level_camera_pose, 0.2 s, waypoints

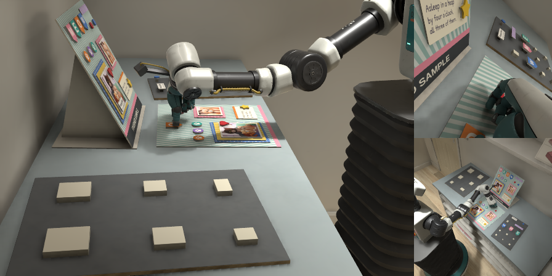R -68 503 1286, 0 100 -1, -8 1 100, 25, tips 15 20 106, 16 75 108, 6 44 74, -10 40 66, -21 39 60. Base. Camera 506, 1 39 92, 100 -4 0
R483626571500600499492501600025t500500500i500500500m500500500r500500500l500500500 B500500500

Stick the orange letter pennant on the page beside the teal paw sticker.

R483626571500600500492500600026t502499501
